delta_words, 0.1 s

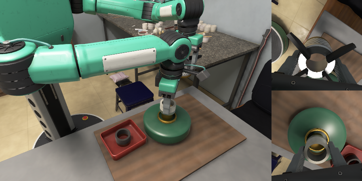R 93 396 441, 0 100 0, -35 0 -94, 50. L 180 346 637, 1 100 0, 76 -1 -66, 74. Base. Camera 518, -3 60 80, 100 4 0

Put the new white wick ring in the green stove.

R down 9 tipaway 0 close 1 L up 1 tipaway 0 close 14 B500500500
